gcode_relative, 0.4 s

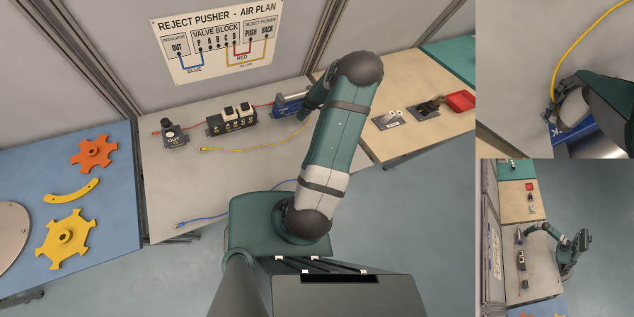R 648 -216 898, 66 -56 -51, -19 53 -83, 0, tips 19 35 106, 21 52 107, 7 44 68. Base. Head 0 64. Camera 0 172 1628, 44 0 -90, 0 -100 0

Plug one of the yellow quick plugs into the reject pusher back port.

G91 G1 X8.4 Y4.0 Z0.3 A0.3 B0.0 C0.0 S0.0
M100 (thumb) 0.1 1.2 -0.7
M100 (middle) 0.0 0.0 -1.1
M100 (base) -0.2 0.0 -0.1
